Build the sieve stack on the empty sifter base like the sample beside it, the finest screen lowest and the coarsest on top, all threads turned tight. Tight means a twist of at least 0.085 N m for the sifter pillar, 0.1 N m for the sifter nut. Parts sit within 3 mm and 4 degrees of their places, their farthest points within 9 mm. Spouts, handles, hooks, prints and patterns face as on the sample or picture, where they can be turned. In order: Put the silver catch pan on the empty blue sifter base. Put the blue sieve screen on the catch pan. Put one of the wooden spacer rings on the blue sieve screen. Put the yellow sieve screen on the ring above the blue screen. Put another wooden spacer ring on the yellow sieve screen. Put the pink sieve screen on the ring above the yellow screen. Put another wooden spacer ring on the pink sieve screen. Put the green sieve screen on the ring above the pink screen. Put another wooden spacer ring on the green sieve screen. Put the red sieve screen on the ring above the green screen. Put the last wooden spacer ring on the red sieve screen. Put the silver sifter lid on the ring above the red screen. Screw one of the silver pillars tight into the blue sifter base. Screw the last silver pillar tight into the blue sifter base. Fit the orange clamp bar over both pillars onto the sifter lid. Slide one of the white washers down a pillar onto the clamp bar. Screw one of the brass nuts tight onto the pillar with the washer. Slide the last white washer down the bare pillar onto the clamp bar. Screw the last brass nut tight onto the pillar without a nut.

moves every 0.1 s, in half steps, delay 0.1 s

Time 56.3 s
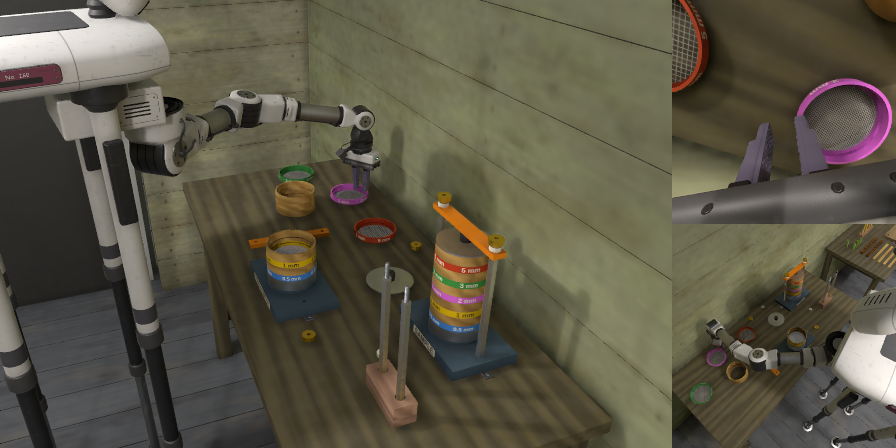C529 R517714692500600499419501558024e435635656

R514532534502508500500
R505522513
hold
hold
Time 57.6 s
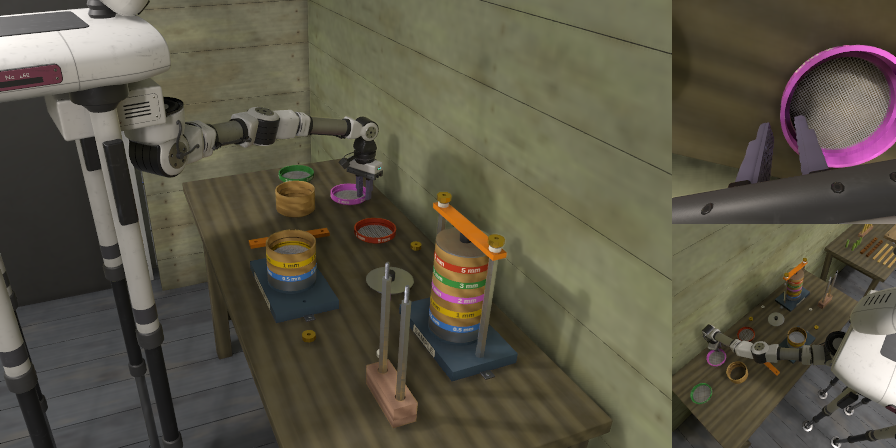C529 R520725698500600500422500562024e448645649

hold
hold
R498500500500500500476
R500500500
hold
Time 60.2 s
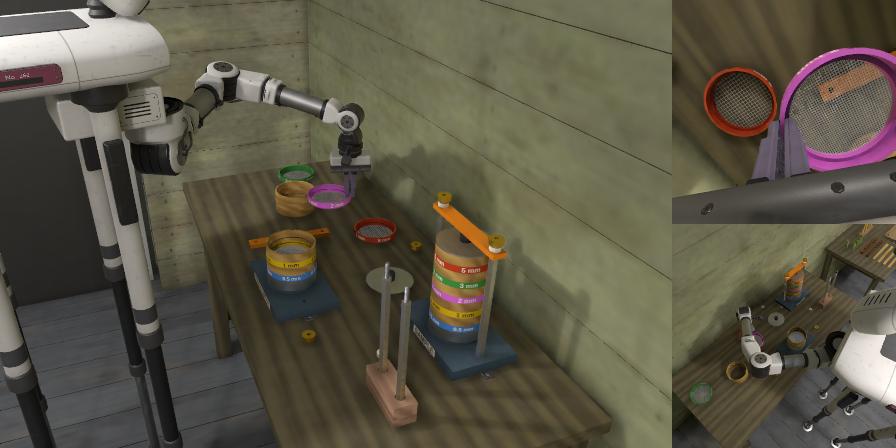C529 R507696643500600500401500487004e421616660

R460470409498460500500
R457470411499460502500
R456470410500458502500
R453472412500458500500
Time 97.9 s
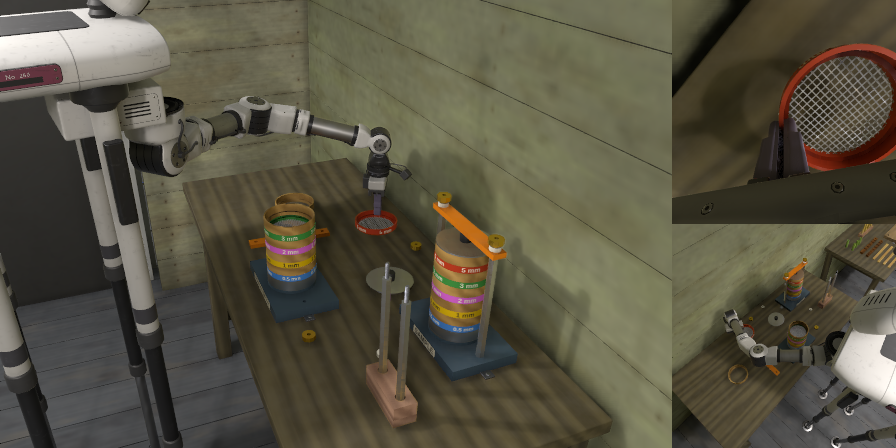C529 R529717662500600500485500401002e442638653

R489384486500502500500
R482386474500504500500e474446512
R471392462500504500500e464444513
R461402447498506500500e460444511
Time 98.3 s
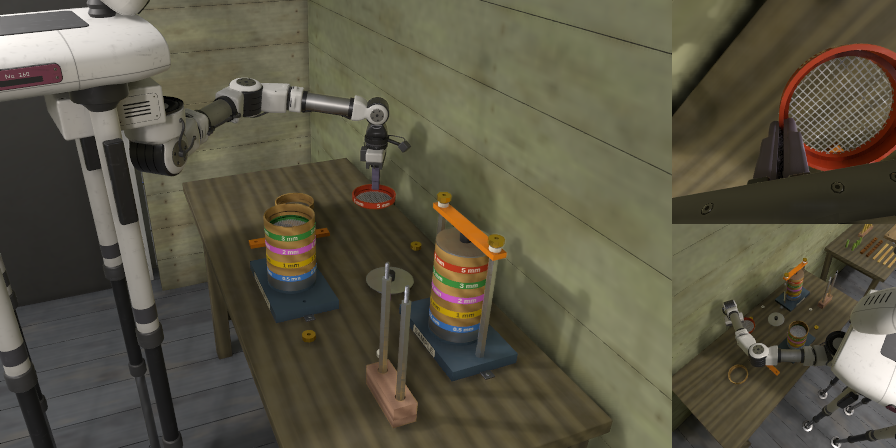C529 R526694658501600500483500401002e437626655

R451412438499508502500e457448510
R444426427499510502500e455452508
R440440418500512502500e455460508
R434454411499512502500e456464506
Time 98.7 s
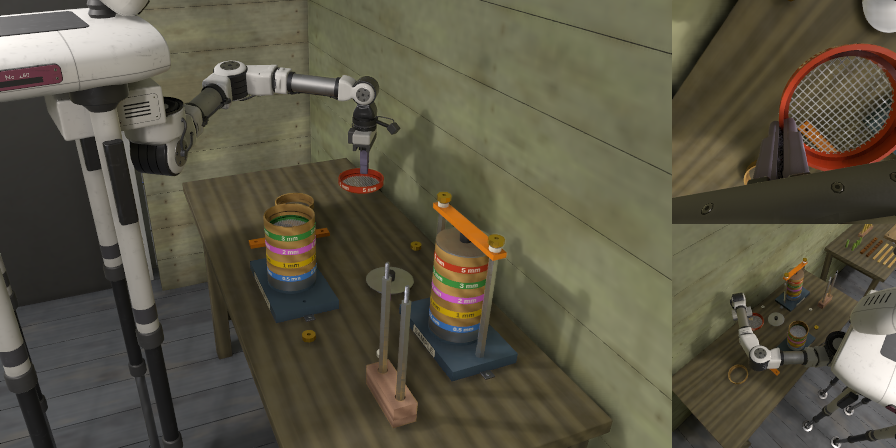C529 R517678645500600500478500403002e428616657

R431462407498512500500e458472506
R431470405498512500500e462474503
R431470405498512500500
R431472405499512502500
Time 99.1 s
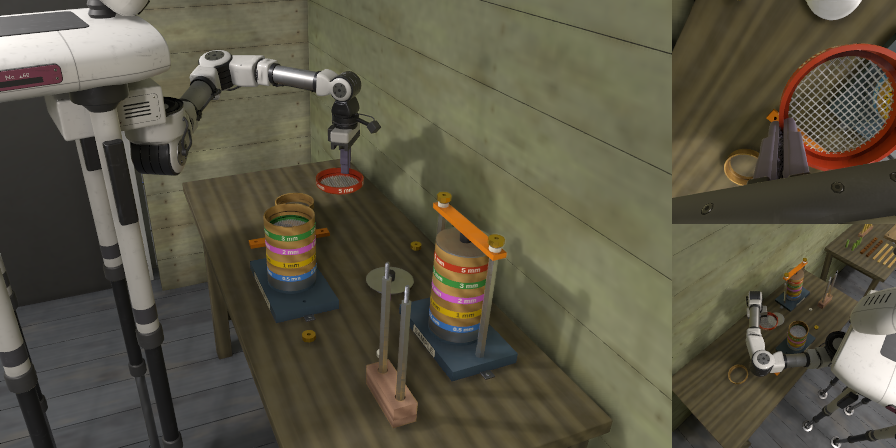C529 R503670627500600500469500405002e420609658

R431472405499512502500
R430472403498512500500
R430474403498512500500
R431478405498512500500
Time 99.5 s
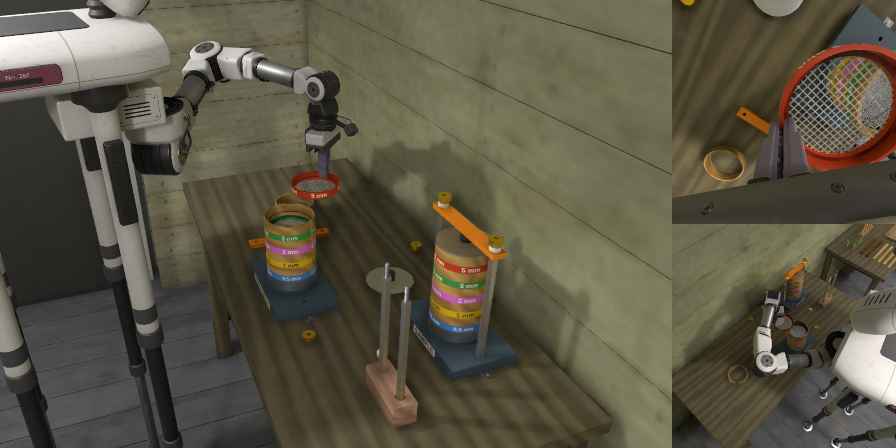C529 R489664607500600500462500408002e415603658

R436488410499512502500
R452514433
R472538457498506500500
R489540480
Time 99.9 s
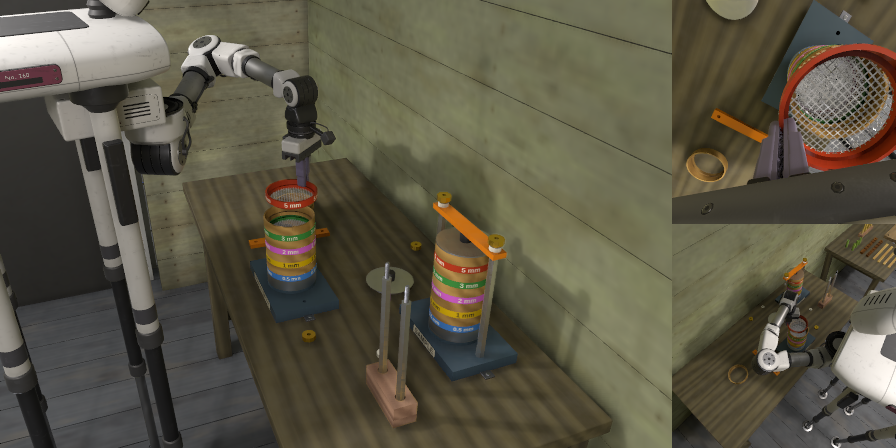C529 R478664592500600501456500410002e415599656

R496528493
R500518500
R500514500
hold
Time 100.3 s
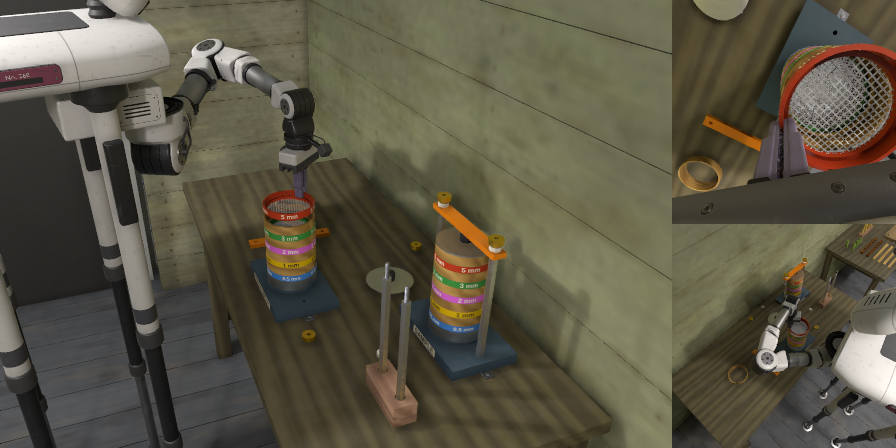C529 R477669591500600500455500411002e417602657

hold
R500500500
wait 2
R502506500498504500500
R501512498498506500500
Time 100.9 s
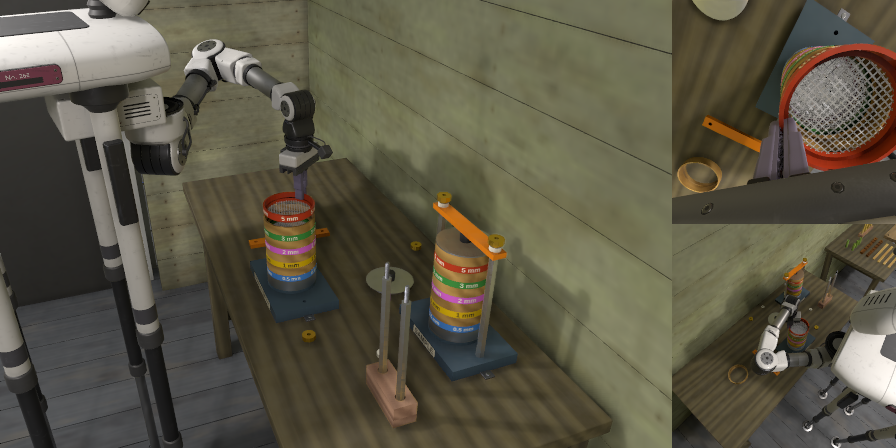C529 R477670590500600500454500411002e417602657

R501514498500506500500
R500512500
R500512500
R500512500500500500518
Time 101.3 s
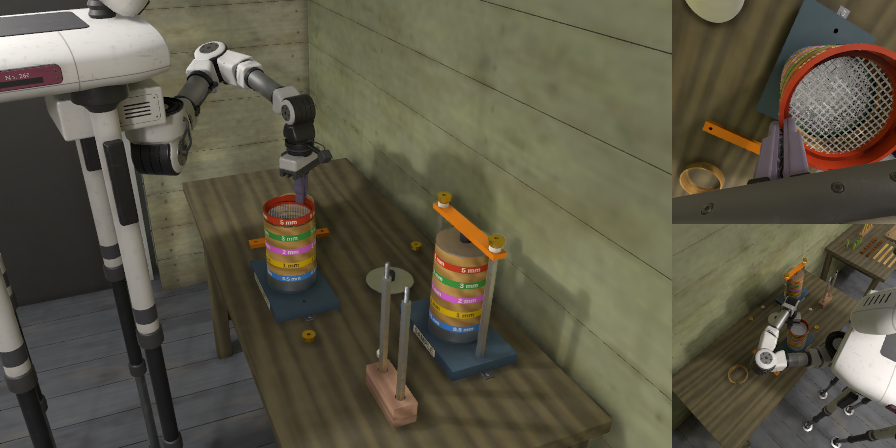C529 R478673590500600500451500413002e418603657

hold
hold
hold
hold
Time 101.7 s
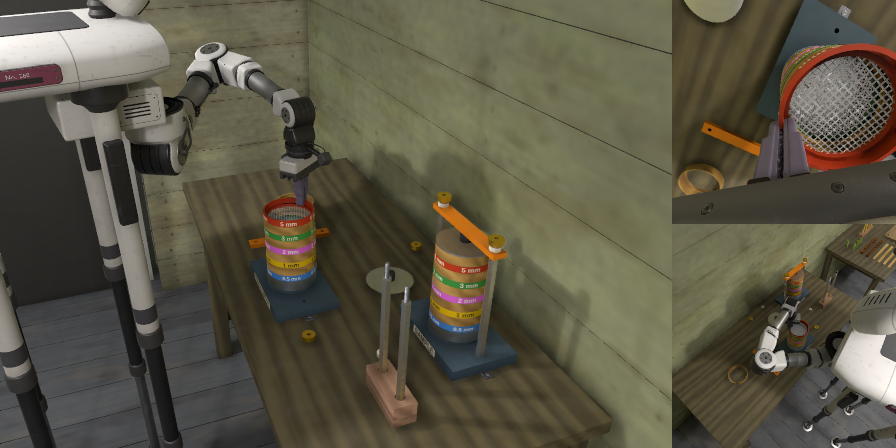C529 R478674590500600500451500413007e418604657

hold
R500498500
R500486500
R501472504
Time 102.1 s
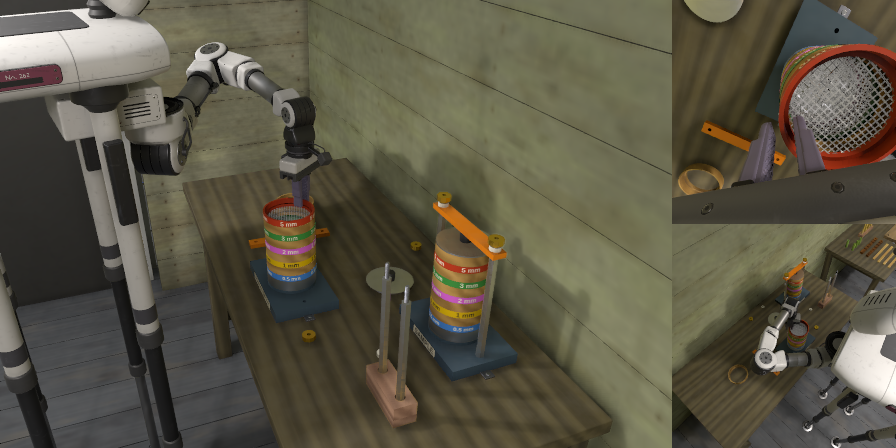C529 R478674590500600500451500413020e418604657

R499466523
R497472548500498500504
R493498578500496500500
R494526596500496500500
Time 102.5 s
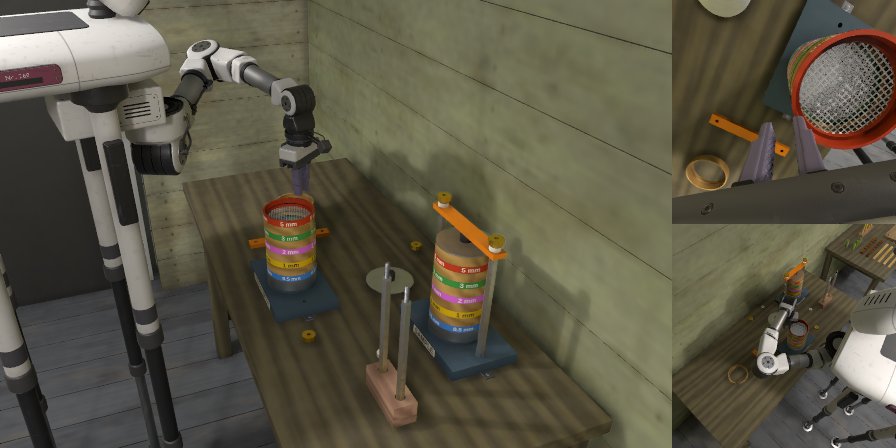C529 R477668596500600500452500412020e413602658

R493544604500496502500
R493546604500496500500
R493546604500496500500
R493546604500496500500
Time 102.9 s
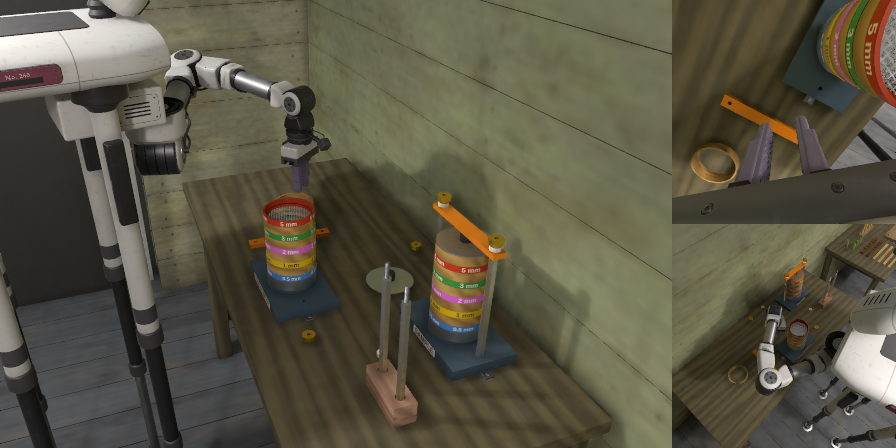C529 R476676617500600499454499411024e399609661

R493544604502496500500
R493544602502496500500
R493544602502496500500
R493546604500496500500
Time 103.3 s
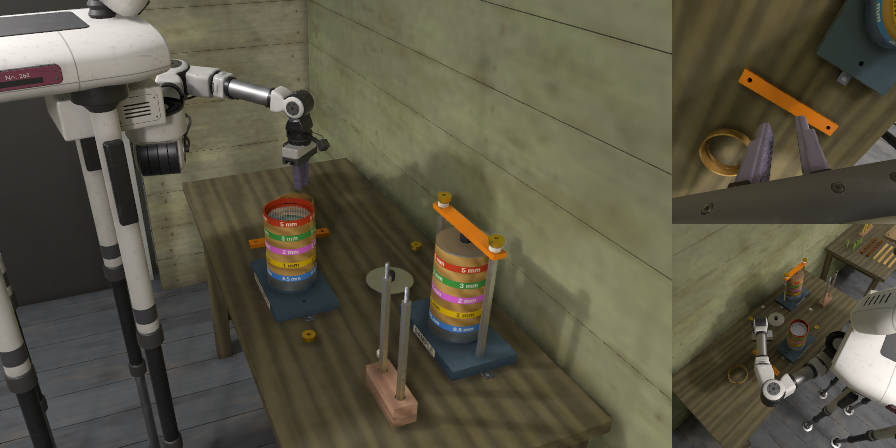C529 R474685638500600499457499410024e389616662

R493546604502496500500
R495544604502496500500
R495544604502496500500
R493544604500494500500
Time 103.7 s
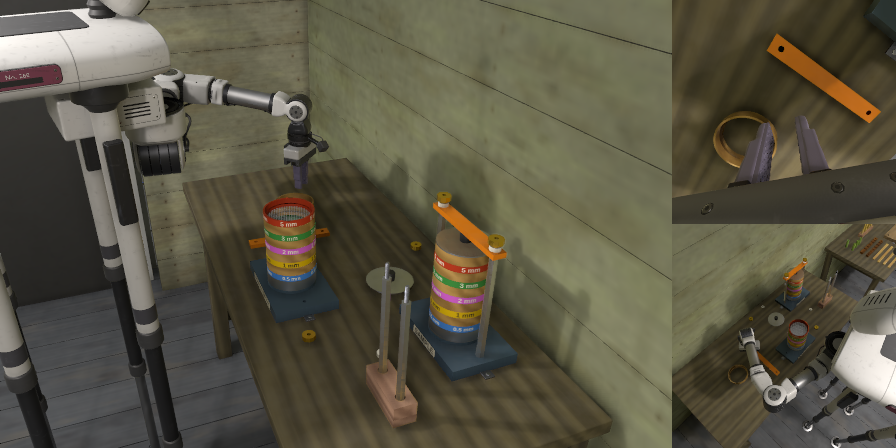C529 R472695659500600500459499409024e384621662

R493544604
R493544604502496500500e505534503
R495544602501496498500e511536504
R493546602e514534505
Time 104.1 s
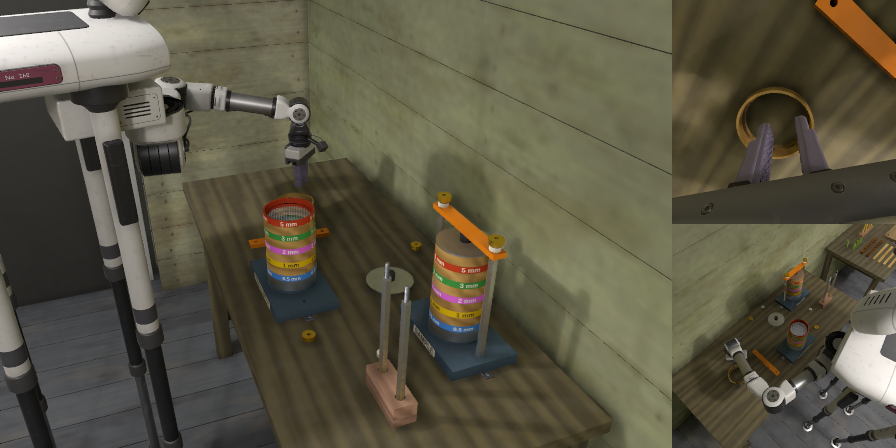C529 R471704680500600499462499407024e384627662

R494544598502496500500e523532503
R495542585502496500500
R499542556
R501536529
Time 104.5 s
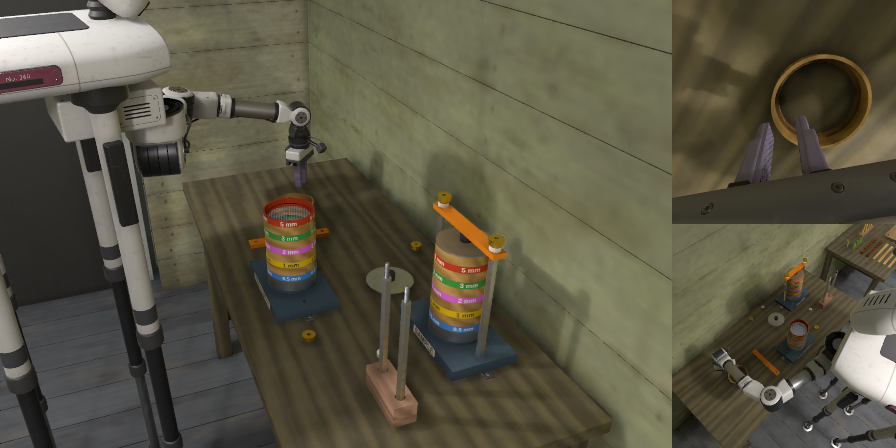C529 R469713698500600499465500406024e388634663

R502522508
hold
hold
R500510500
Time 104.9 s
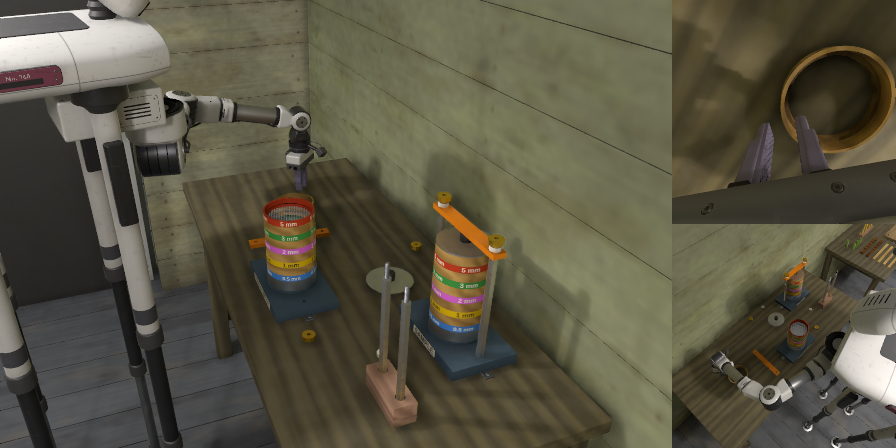C529 R469717700500600500465500406024e390637663

R500522500
R502534500
R502534500
R500532500
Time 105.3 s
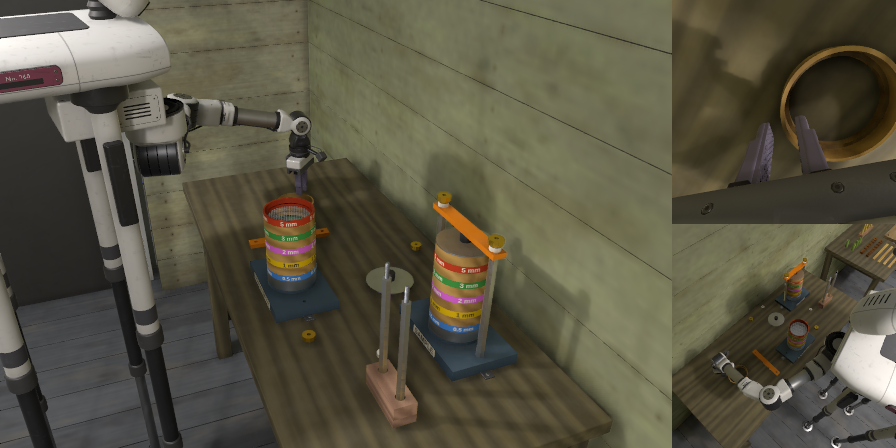C529 R469722700500600500465500406024e390639663

R500528500
hold
R500506500
hold
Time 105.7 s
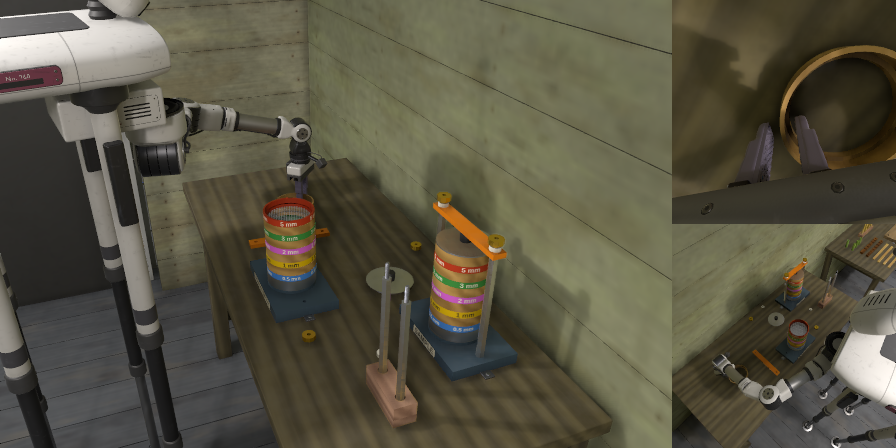C529 R469726700500600500465500406024e391642663

R500500500500500500476
hold
hold
hold
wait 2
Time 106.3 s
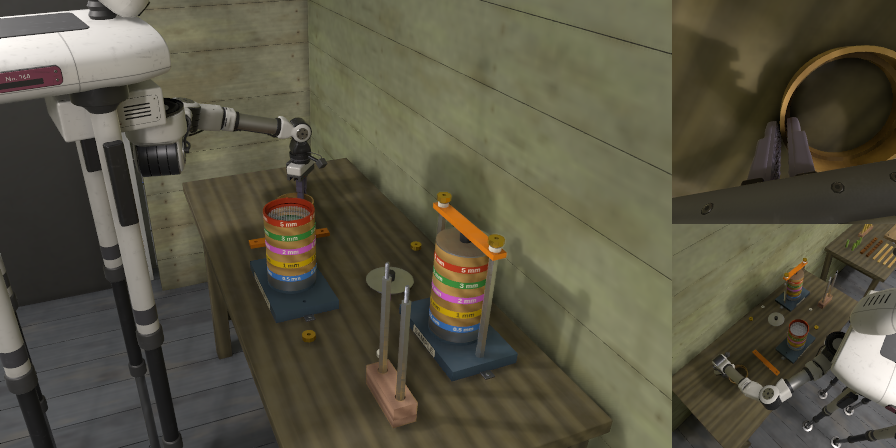C529 R469726700500600500465500406004e391642663

hold
hold
R500492500
R500476500
R500454500
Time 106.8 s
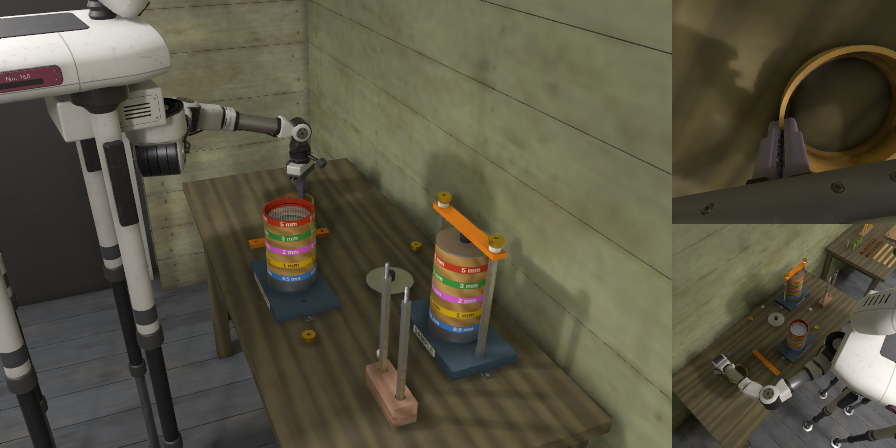C529 R469725700500600500465500406004e391642663

R499430496
R501410485
R499398471
R502396454
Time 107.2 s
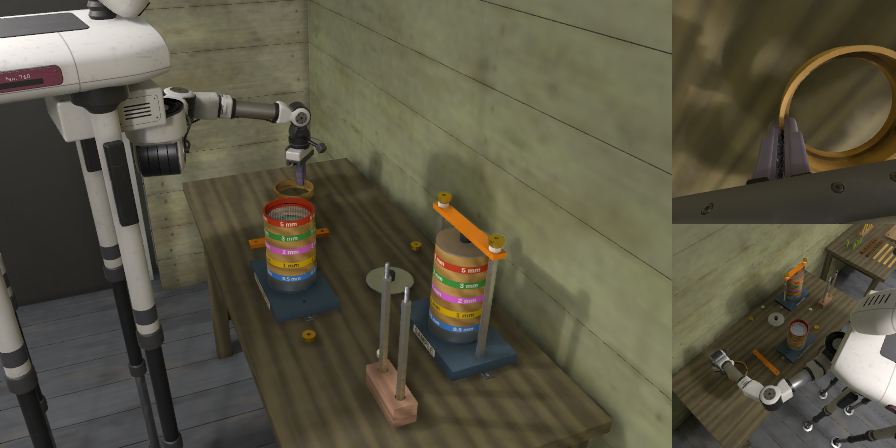C529 R469710698500600500465501406004e389635663

R502404438
R505416423
R503428409
R504440401
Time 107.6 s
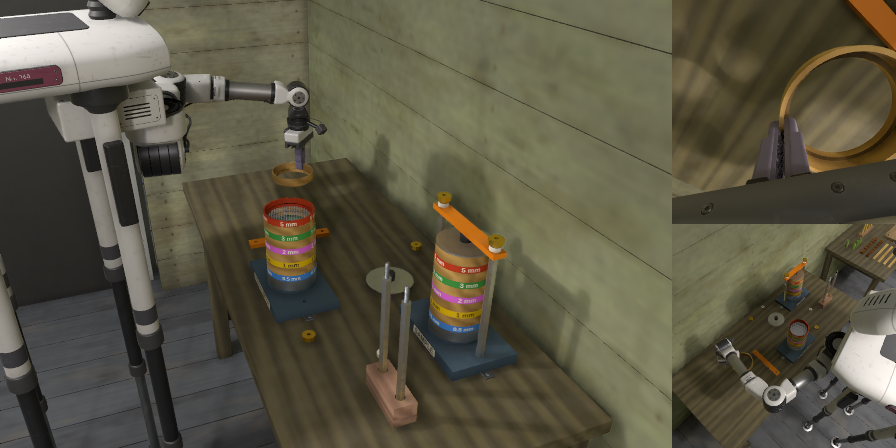C529 R470692685501600501465501406004e384623662

R504448394e488472494
R506452394
R506452392
R506454392499500502500
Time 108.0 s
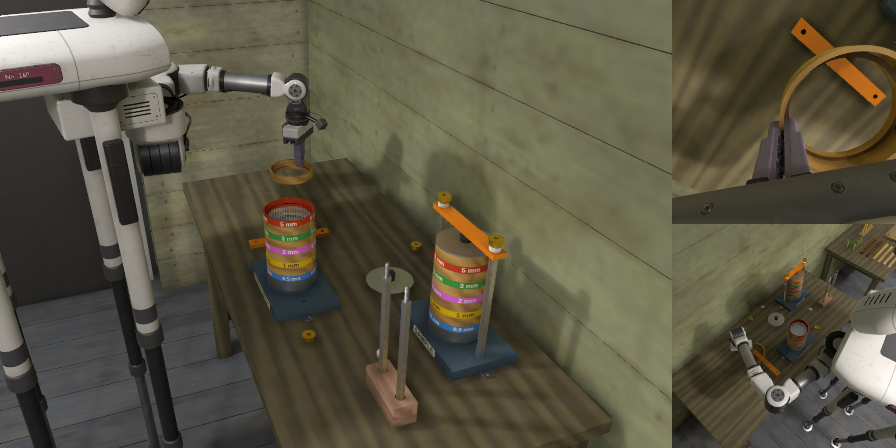C529 R471681665501600500465501406004e381616660

R506454392
R506454392
R506452392
R506452392
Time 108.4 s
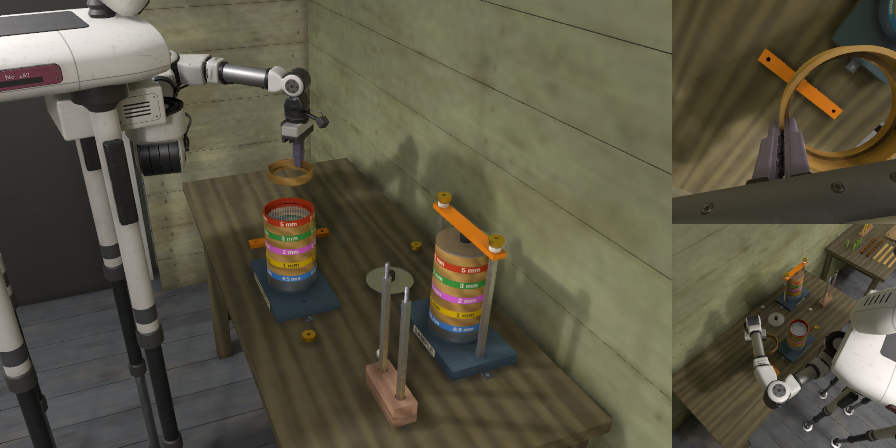C529 R472671643500600500465500406004e384609659

R506452392
R506454392
R506454392e553482498
R506454392e563500504
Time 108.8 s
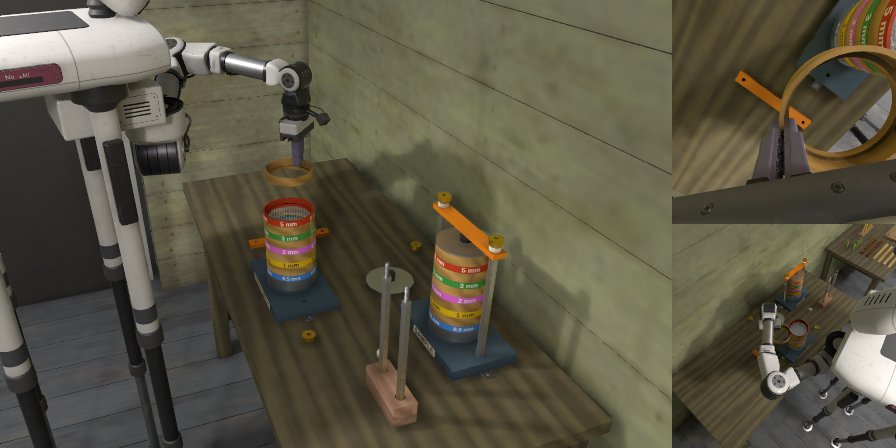C529 R474662621500600500465500406004e391601658

R506454392
R507470396498500500500e577492494
R505498398e585508497
R504528419e574520499
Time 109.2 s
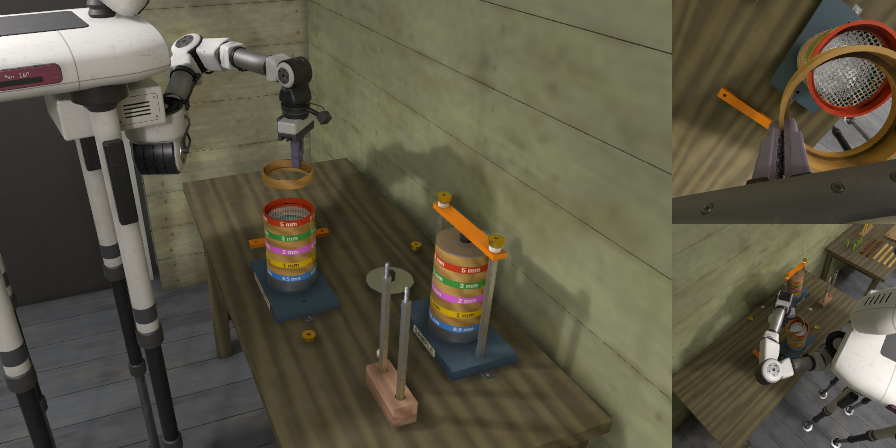C529 R475654600500600500465500406004e404599657

R504550454
R502550483
R501536496
R500520500
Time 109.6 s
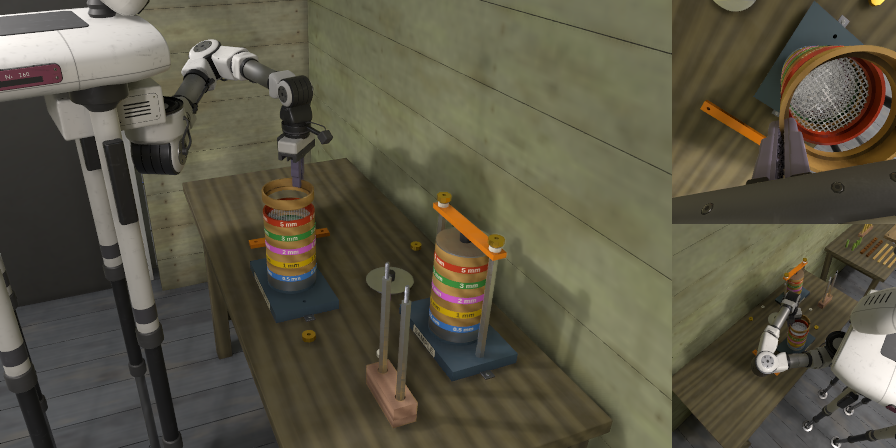C529 R476663591499600500465499406004e415602657

R500514500
R500510500
R500506500
hold
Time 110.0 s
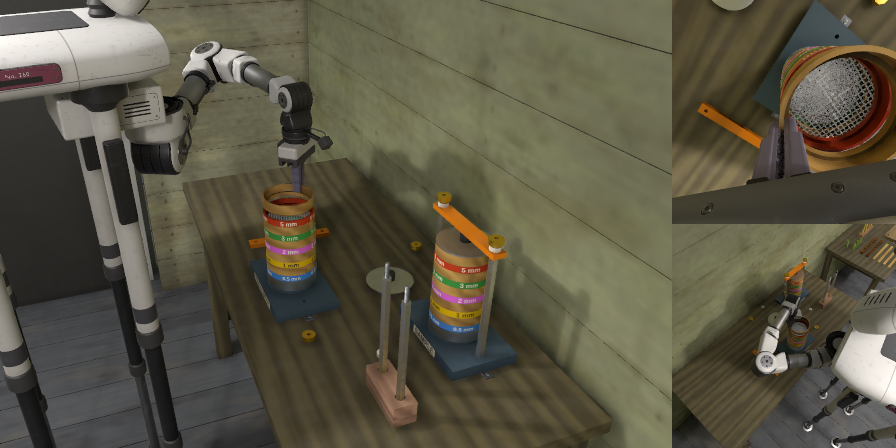C529 R476666591500600499465499406004e416604658

hold
hold
R500506500
R500512500
R500514500
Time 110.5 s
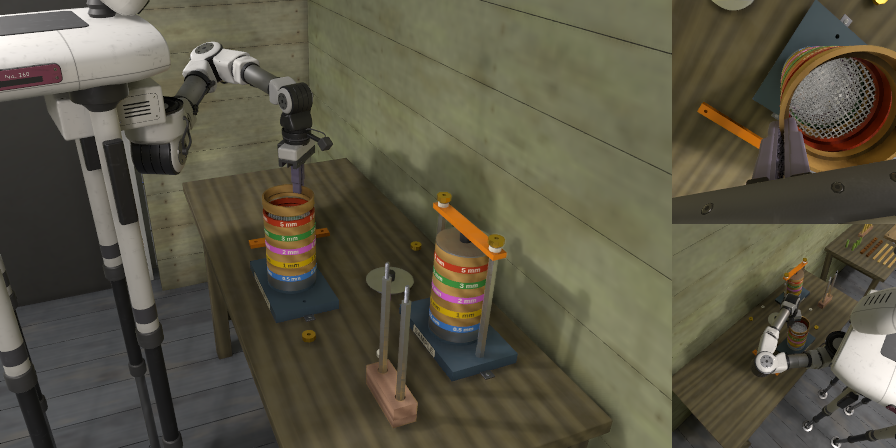C529 R476666591500600500465499406004e416604658

R500512500
R500512500
R500512500500500500517
hold
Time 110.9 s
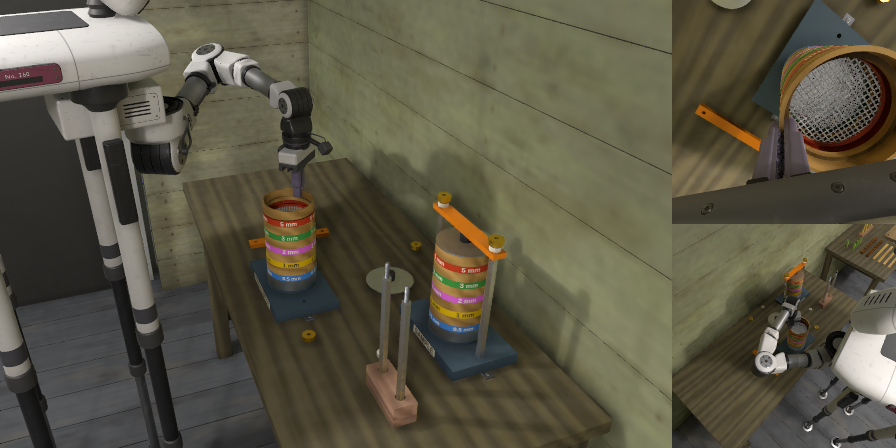C529 R476669591500600500465499406004e416605658

hold
hold
hold
hold
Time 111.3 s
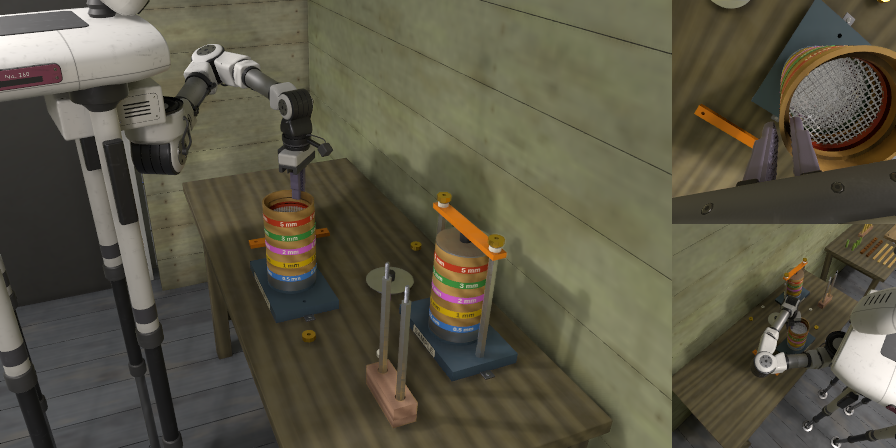C529 R476670591500600500465499406020e416605658

R500498500
R500486500
R500470500
R502448501
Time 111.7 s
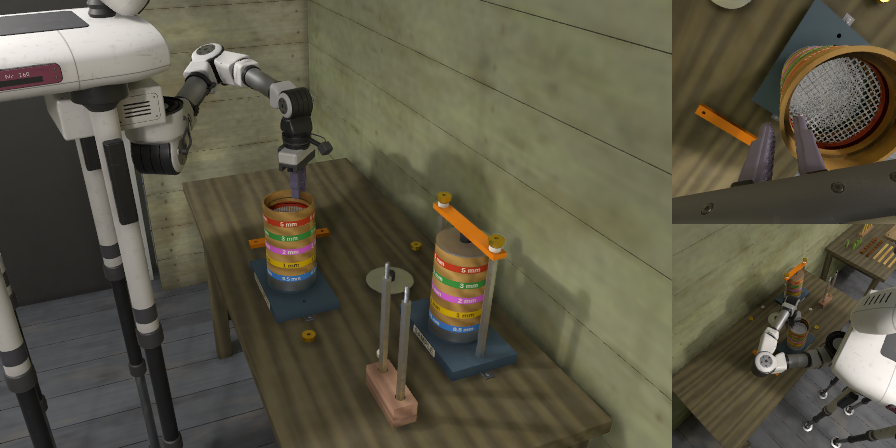C529 R476668591499600500465499406021e416605658

R508438506500500500525
R533458517
R560490529
R582526526
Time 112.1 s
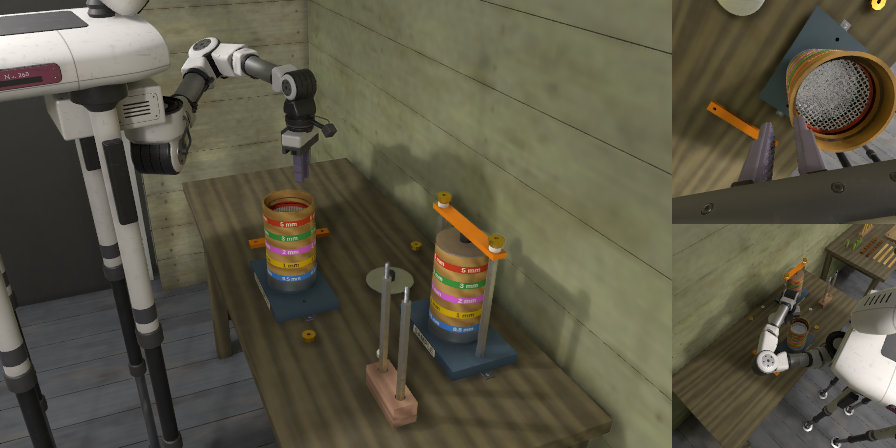C529 R480659593500600500465499406021e415601657

R590550518
R593562501
R593562493501500498500
R594562482
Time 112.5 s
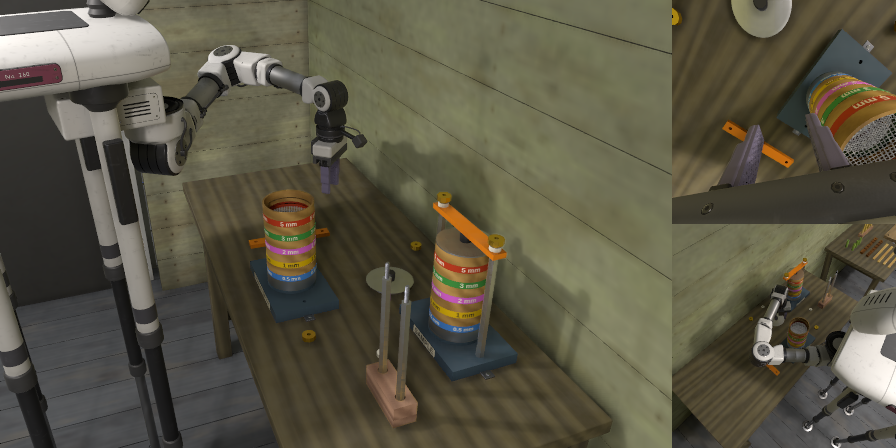C529 R498668596499600499465499406046e428605655

R593562476
R591562468500500498500
R588564465
R582568464
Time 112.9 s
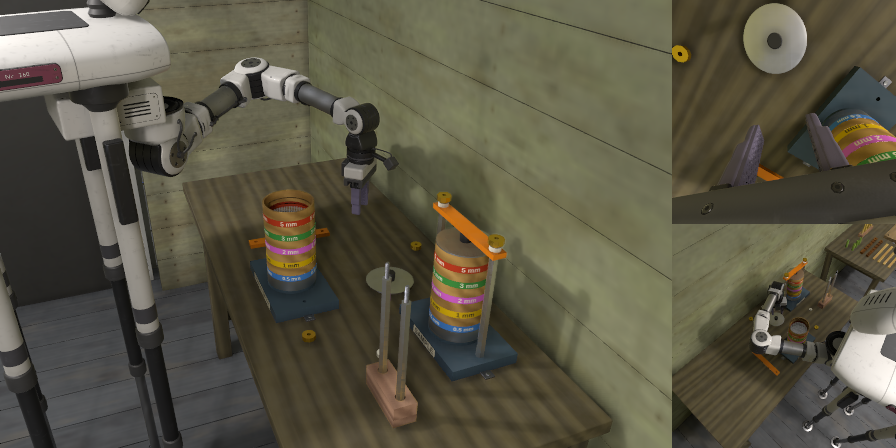C529 R516681592499600500465500406046e445612649

R576576466
R563588471
R548598478e544562469
R532600486e530566479
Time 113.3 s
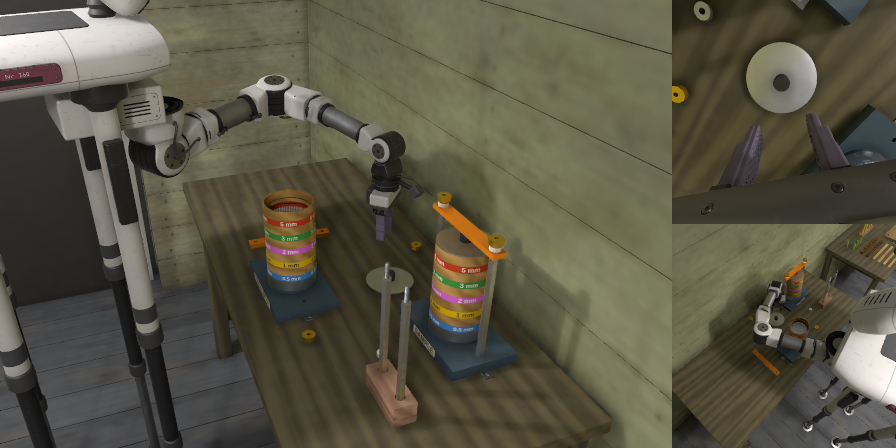C529 R530697586499600500465500406046e459621641

R521594491e519558485
R509574494500500498500e512538489
R503552497
R502524500
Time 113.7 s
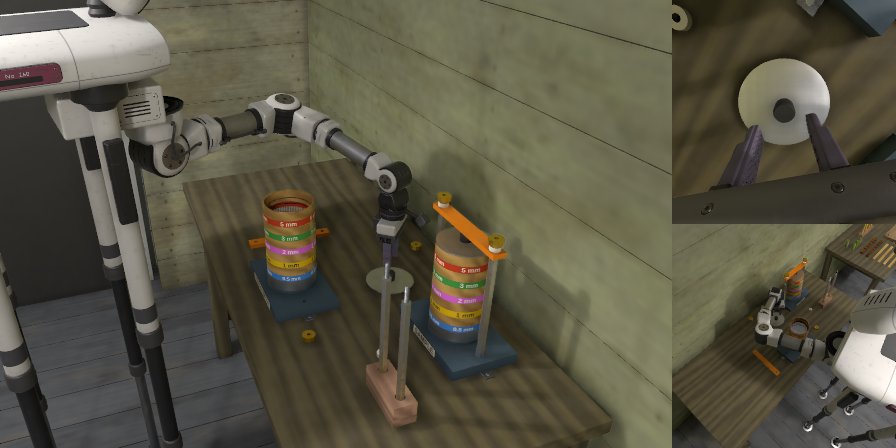C529 R533714584500600500465500406046e464632637

hold
R500500500
hold
hold
R498512500
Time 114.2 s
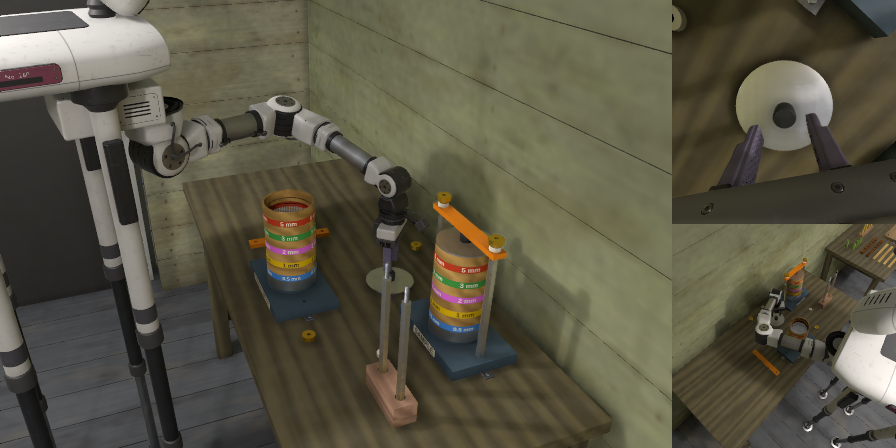C529 R534716584500600500465500406046e464633636

R498524500
R498534500
R500536500
R500532500
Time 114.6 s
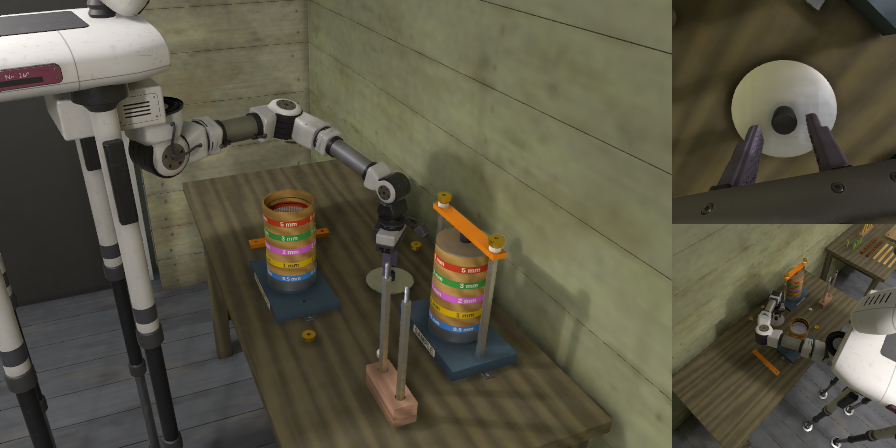C529 R533721584500600500465500406046e464635636

R500528500
R500518498
hold
R500500500
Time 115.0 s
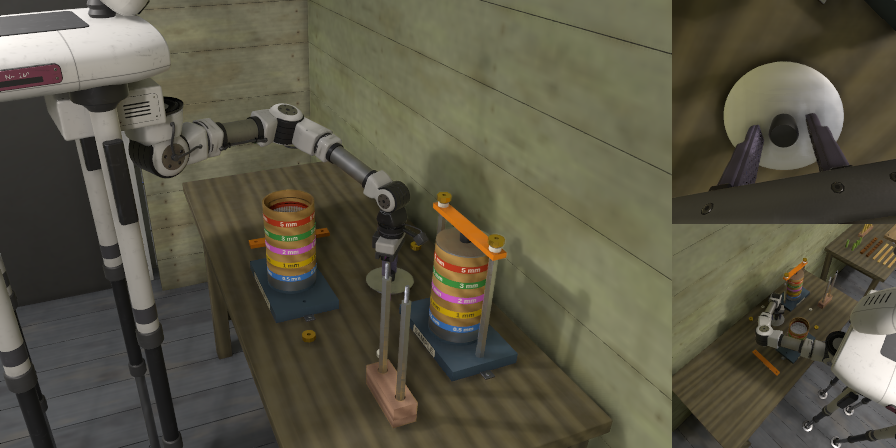C529 R533725584500600500465500406046e465638635

R500498500500500500460
R500498500500500500460
R500500500500500500460
R500500500500500500460
R500500500500500500471
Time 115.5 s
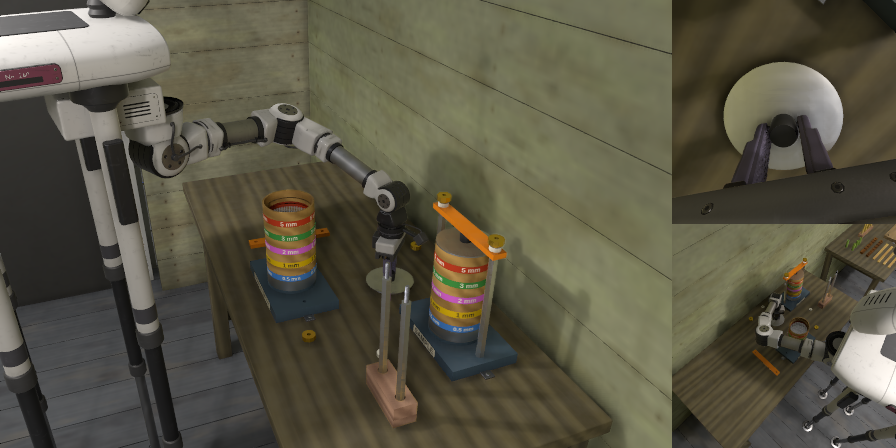C529 R533725584500600500465500406027e465638635

hold
R500498500
R500484500
R500462500
R500430500
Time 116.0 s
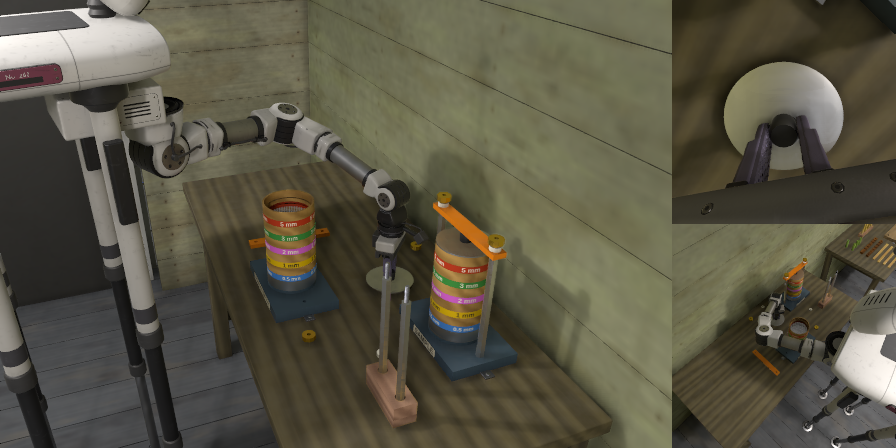C529 R533723584500600500465500406027e465638636

R498406500
R498388500
R496382501
R492380500
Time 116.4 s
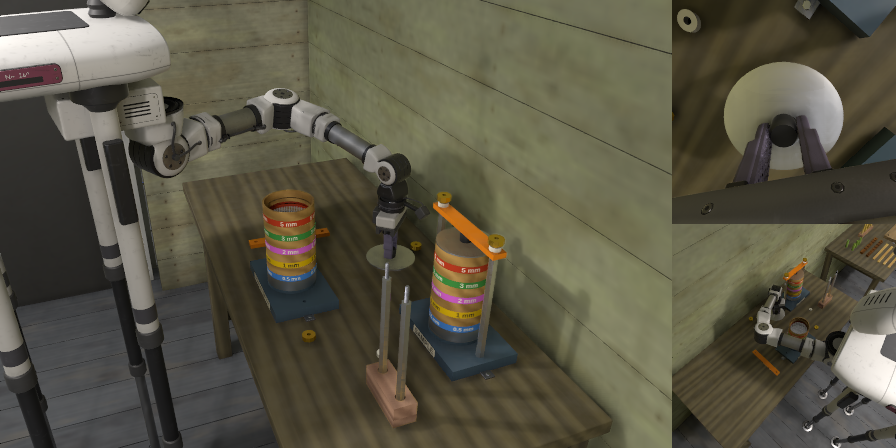C529 R533704584500600500465500406027e463628637

R484382500
R469386497
R455390494
R439398494
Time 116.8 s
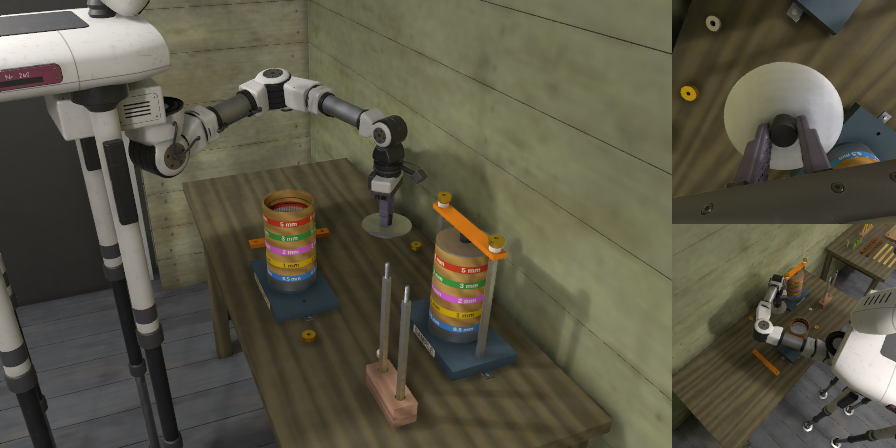C529 R529681584500600500465500406027e459616639

R424408493
R412422492e447460527
R401434490
R393448490
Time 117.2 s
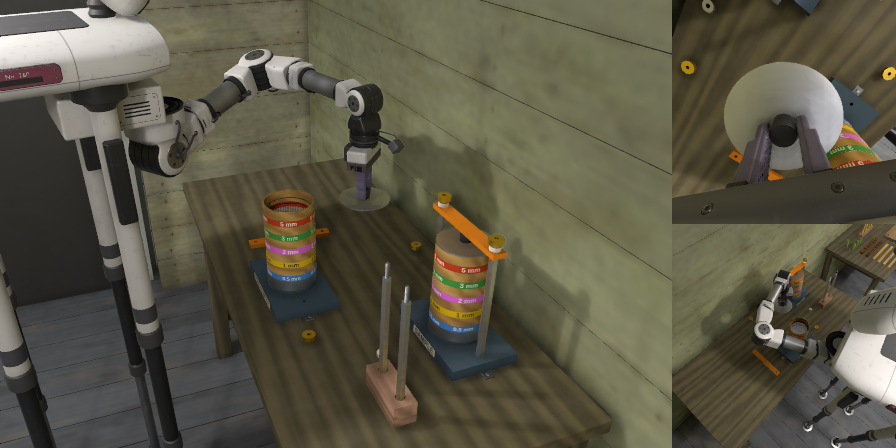C529 R513663582501600500465500406027e450605644

R389456491
R387464489
R387466489
R384472488
